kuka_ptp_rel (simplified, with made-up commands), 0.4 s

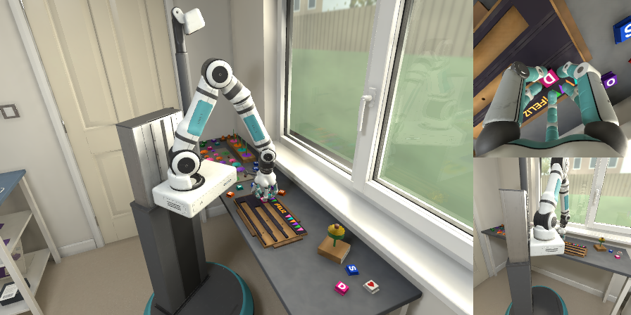R joints -51 21 135 24 26 -23, 251 309 49, -15 10 -98, 61 79 -1, 39, tips 0 -27 147, 26 -9 146, 16 22 146, -16 23 147, -26 -9 147. Torso joints 647. Base. Camera 780 -669 776, -52 74 -42, 83 55 -6

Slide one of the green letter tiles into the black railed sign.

PTP_REL {A1 -4.49, A2 -3.96, A3 0.43, A4 -15.28, A5 0.93, A6 31.35}
GRIP(38.2)
